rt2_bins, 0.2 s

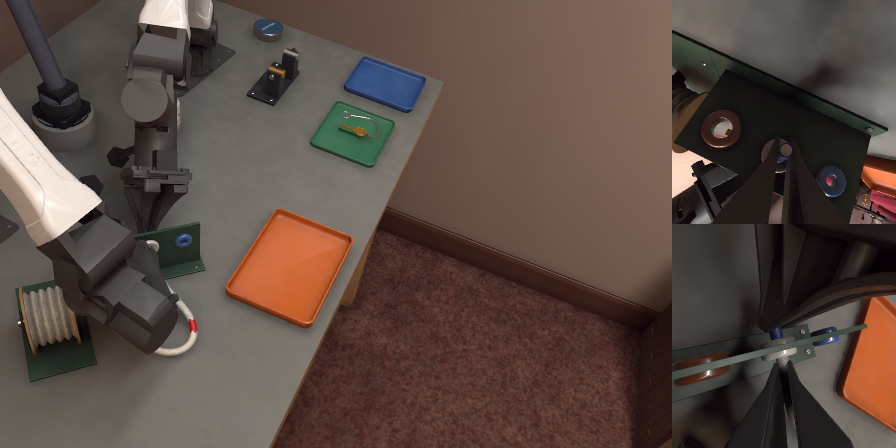R 317 -179 66, -2 68 -73, 58 60 55, 8. L 284 -144 59, 42 -61 -67, 63 73 -27, 9. Camera 710 -625 802, -20 65 -73, 88 45 16

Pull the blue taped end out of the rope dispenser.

0 128 128 128 128 128 128 176 128 128 128 128 128 128 240
